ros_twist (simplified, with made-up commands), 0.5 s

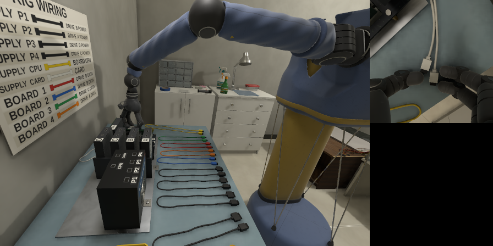R -69 -1111 803, 4 -3 -100, -65 -76 0, 26, tips 0 -25 159, 15 23 160, -15 23 159. Base. Camera 788 -901 1231, -91 9 -41, 7 100 7

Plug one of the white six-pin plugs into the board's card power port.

twist: {linear: {x: 0.009, y: -0.018, z: -0.002}, angular: {x: 0.00, y: 0.00, z: 0.00}}
gripper: {position: 0.026}
thumb: {thumb_x: 0.000, thumb_y: 0.000, thumb_z: 0.000}
index: {index_x: 0.000, index_y: 0.000, index_z: 0.000}
middle: {middle_x: 0.000, middle_y: -0.002, middle_z: -0.001}
cmd_vel: {linear: {x: 0.000, y: 0.000}, angular: {z: 0.000}}
